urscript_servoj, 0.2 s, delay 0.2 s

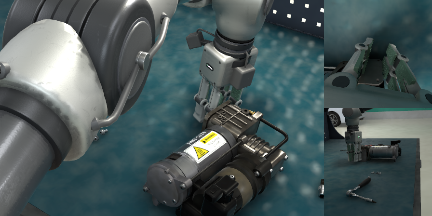R joints -57 70 37 7 72 -59, 720 558 27, -9 7 -99, 91 41 -5, 31. Camera 475 -115 576, 17 78 -61, 98 -19 3
servoj([-0.9990, 1.2245, 0.6506, 0.1181, 1.2555, -1.0287])
rq_move(185)

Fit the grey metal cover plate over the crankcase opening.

servoj([-1.0245, 1.1919, 0.7299, 0.0873, 1.2161, -1.1048])
rq_move(95)
